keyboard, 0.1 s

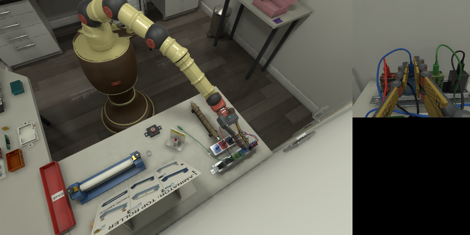R 372 815 299, 50 14 -85, -86 0 -50, 12. Base. Camera 1757, 4 88 48, 100 -4 0

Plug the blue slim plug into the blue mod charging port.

> f1 x5
